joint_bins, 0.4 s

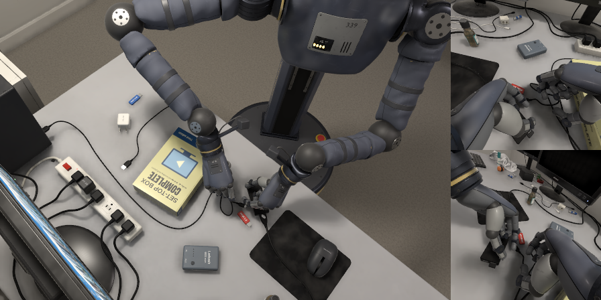R joints 72 70 -103 121 -141 29 -112, 456 -200 38, -3 33 -94, 97 25 6, 10, tips 18 29 106, 18 65 107, 7 43 74, -10 40 66, -21 39 59. L joints 30 2 -51 96 24 -74 69, 461 -155 31, -27 -58 -77, -96 8 28, 12, tips 15 -28 125, 15 -66 126, 6 -43 74, -10 -40 66, -22 -39 59. Torso joints 620. Base. Camera 880 -230 1028, -48 0 -88, -14 99 7

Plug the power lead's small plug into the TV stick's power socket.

128 128 128 128 128 128 128 26 128 128 128 128 128 128 128 128 128 128 128 128 128 128 128 141 130 131 108 160 137 91 32 128 128 128 128 128 128 128 128 128 128 128 128 128 128 128 128 128 128 128
